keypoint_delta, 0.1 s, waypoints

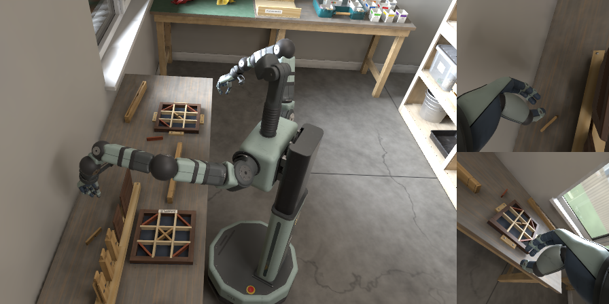R 48 1075 1574, 0 100 0, -99 0 17, 16, tips 13 25 104, 20 54 105, 6 54 105, -8 34 55. L -446 1102 870, 27 95 -13, 84 -30 -45, 17, tips 12 -24 104, 20 -54 105, 5 -54 105, -8 -34 56. Base. Camera 1277, 5 69 72, 100 -7 0

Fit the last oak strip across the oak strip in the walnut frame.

R500501503500500497500500497t500500500i500499500m500499500r500500500 L500500501504498499496501503t500500500i500500500m500500500r500501499 B459570500
